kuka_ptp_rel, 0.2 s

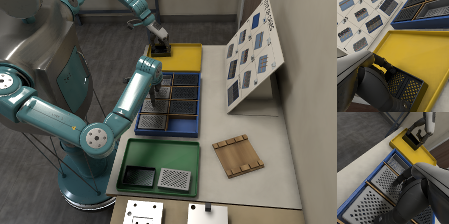R joints 74 19 -68 97 77 -79 -20, 451 3 53, 0 -15 -99, 0 99 -15, 51, tips 15 2 124, 15 92 125, 6 44 74. L joints 33 87 -42 126 60 -43 27, 429 340 26, 0 0 -100, -93 36 0, 42, tips 17 -5 124, 22 -89 127, 6 -36 73. Torso joints 267. Base. Camera 647 -716 826, -13 63 -76, 99 11 -8

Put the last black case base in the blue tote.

R: PTP_REL {A1 1.30, A2 0.04, A3 0.96, A4 1.01, A5 1.06, A6 -1.48, A7 1.10}
R: GRIP(52.7)
L: PTP_REL {A1 0.62, A2 0.81, A3 0.66, A4 0.76, A5 1.28, A6 -0.65, A7 -0.12}
L: GRIP(50.1)
